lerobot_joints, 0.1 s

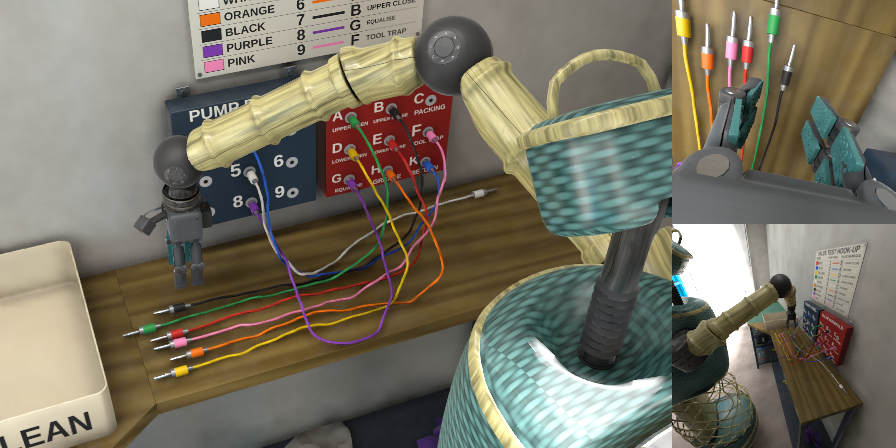R joints 118 -4 48 77 -46 -57 -19, 788 208 906, 1 5 -100, 97 -23 0, 56. Torso joints 589. Base. Camera -369 601 2007, 65 -40 -64, -52 -86 1
{"j1.pos": 117.7, "j2.pos": -4.2, "j3.pos": 48.2, "j4.pos": 77.1, "j5.pos": -46.2, "j6.pos": -57.3, "j7.pos": -18.7, "grip.pos": 50, "t1.pos": 589.1, "forward.pos": 0.0, "left.pos": 0.0, "turn_left.pos": 0.0}

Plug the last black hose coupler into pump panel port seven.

{"j1.pos": 115.0, "j2.pos": -4.6, "j3.pos": 47.8, "j4.pos": 76.5, "j5.pos": -48.0, "j6.pos": -56.0, "j7.pos": -22.0, "grip.pos": 50, "t1.pos": 589.5, "forward.pos": 0.0, "left.pos": 0.0, "turn_left.pos": 0.0}
